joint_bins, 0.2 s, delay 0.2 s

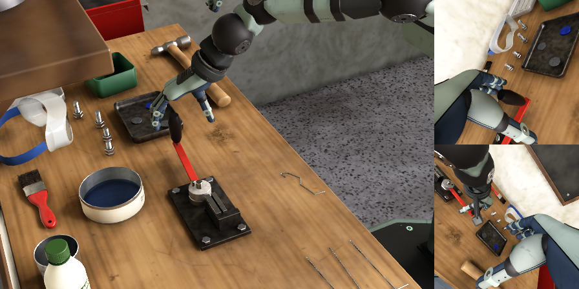R joints 151 27 62 106 68 -16 -13, 493 -127 1155, 0 0 -100, 100 0 0, 81, tips 13 -10 103, 18 89 104, 3 90 105, -11 90 102. L joints 114 -6 53 56 40 -14 -38, 649 -50 985, 1 0 -100, -91 40 -1, 81, tips 13 10 103, 18 -89 104, 3 -89 105, -11 -90 102. Torso joints 711. Camera 948 877 1650, -29 -74 -60, -91 40 -6

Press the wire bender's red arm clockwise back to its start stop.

128 128 128 128 128 128 128 255 128 128 128 128 128 128 128 128 128 128 128 128 128 128 128 128 128 128 128 255 128 128 128 128 128 128 128 128 128 128 128 128 128
